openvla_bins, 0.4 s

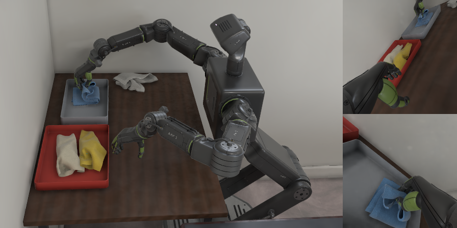R -403 -120 2061, 4 82 57, -99 10 -8, 0, tips 15 47 122, 22 58 126, 3 57 125, -13 52 122, -27 53 109. L -152 139 1621, -7 79 61, 90 31 -30, 64, tips 15 -7 124, 21 -86 125, 4 -86 125, -13 -87 121, -28 -89 109. Base. Camera 1935, 6 -83 -56

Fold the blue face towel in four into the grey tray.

128 128 128 128 128 128 38 125 100 139 129 142 133 128 137 131 128 134 128 128 135 128 128 128 128 128 128 128 171 128 128 128 128 128 128 128 128 128 128 128 128 128 128 128 128 128 128
